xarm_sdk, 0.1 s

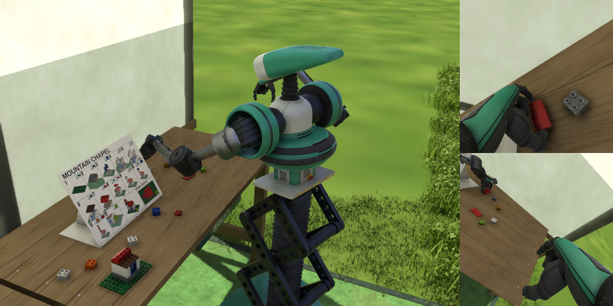R 441 -349 1093, 0 0 -100, 92 39 0, 49, tips 15 3 124, 15 91 125, 7 44 74, -10 40 66, -22 39 59. L 671 267 793, 0 0 -100, -85 -53 0, 39, tips 15 -9 118, 15 -83 117, 6 -44 72, -10 -40 64, -21 -39 58. Base. Camera -903 1283 1798, 62 -65 -43, -71 -70 3
right.set_servo_cartesian([440.7, -348.9, 1092.6, 179.9, -0.1, 113.1])
right.set_gripper_position(432)
right.move_thumb(14.9, 3.5, 124.3)
right.move_index(14.8, 90.9, 124.9)
right.move_middle(6.6, 43.6, 74.1)
right.move_ring(-9.8, 40.4, 66.1)
right.move_little(-21.6, 38.7, 59.4)
left.set_servo_cartesian([671.1, 266.9, 793.4, -179.8, -0.1, -57.9])
left.set_gripper_position(347)
left.move_thumb(15.0, -9.1, 117.7)
left.move_index(14.9, -83.0, 117.3)
left.move_middle(6.1, -43.6, 71.8)
left.move_ring(-9.7, -40.1, 63.8)
left.move_little(-21.0, -39.0, 57.8)
base.move(0.0, 0.0, 0.0)

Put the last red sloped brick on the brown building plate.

right.set_servo_cartesian([440.4, -349.0, 1092.7, 179.8, -0.1, 113.1])
right.set_gripper_position(433)
right.move_thumb(14.6, 3.7, 124.8)
right.move_index(14.8, 90.7, 124.9)
right.move_middle(6.6, 43.6, 74.2)
right.move_ring(-9.8, 40.5, 66.2)
right.move_little(-21.4, 38.4, 59.3)
left.set_servo_cartesian([671.2, 266.9, 794.8, -179.8, -0.1, -57.9])
left.set_gripper_position(214)
left.move_thumb(16.0, -20.7, 116.6)
left.move_index(16.7, -71.5, 115.5)
left.move_middle(6.1, -43.6, 68.9)
left.move_ring(-9.8, -40.1, 60.9)
left.move_little(-20.1, -39.5, 54.9)
base.move(0.1, -0.2, 0.0)
